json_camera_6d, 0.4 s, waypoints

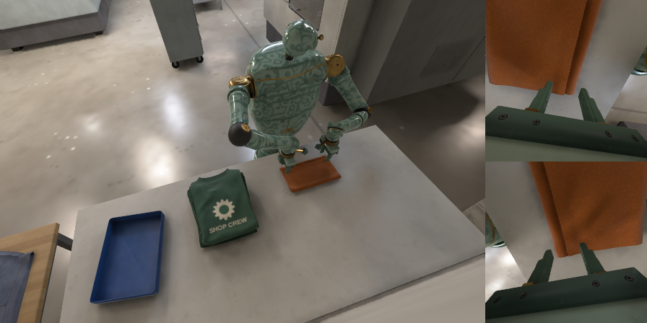R 231 31 1229, 6 56 83, 28 78 -55, 50. L 454 -35 1256, 6 56 83, -29 -78 55, 50. Base. Camera 1853, -7 -61 -79
{"right": {"position": [0.231, 0.031, 1.229], "rotation": [0.957, -0.268, 0.112, 0.283, 0.783, -0.553], "gripper": 0.050}, "left": {"position": [0.454, -0.035, 1.256], "rotation": [-0.954, 0.275, -0.120, -0.295, -0.782, 0.549], "gripper": 0.050}, "base": [0.000, 0.000, 0.000]}

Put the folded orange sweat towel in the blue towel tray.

{"right": {"position": [0.248, 0.001, 1.223], "rotation": [0.954, -0.275, 0.115, 0.274, 0.655, -0.704], "gripper": 0.050}, "left": {"position": [0.427, -0.052, 1.244], "rotation": [-0.951, 0.282, -0.129, -0.288, -0.654, 0.699], "gripper": 0.050}, "base": [0.000, 0.000, 0.000]}
